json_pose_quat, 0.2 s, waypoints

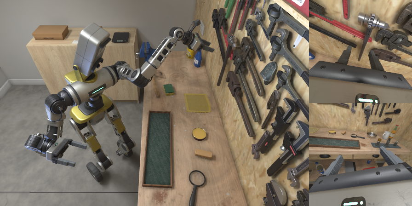R 378 -289 1072, 81 55 -21, 59 -73 36, 110. L 482 515 1335, 54 73 -42, 79 -61 -4, 52. Camera 947 -368 1878, -50 49 -71, 71 71 0
{"right": {"position": [0.378, -0.289, 1.072], "rotation": [0.070, -0.686, -0.364, -0.626], "gripper": 0.110}, "left": {"position": [0.482, 0.515, 1.335], "rotation": [0.252, -0.760, -0.365, -0.476], "gripper": 0.052}}

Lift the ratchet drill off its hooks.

{"right": {"position": [0.378, -0.289, 1.071]}, "left": {"position": [0.492, 0.517, 1.345], "rotation": [0.235, -0.746, -0.319, -0.535]}}
